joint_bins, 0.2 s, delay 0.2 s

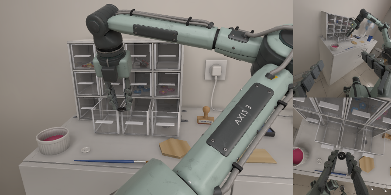R joints 10 117 14 114 102 -92 -109, 442 -453 132, 29 -29 -91, -71 -70 0, 27. L joints 57 30 -12 115 -75 85 12, 465 37 204, 7 -95 -32, -90 -20 40, 116. Torso joints 169. Camera -42 -172 339, 75 -58 -33, -62 -79 -2

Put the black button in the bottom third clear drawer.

131 124 124 122 123 128 120 38 128 128 128 128 128 128 128 255 128
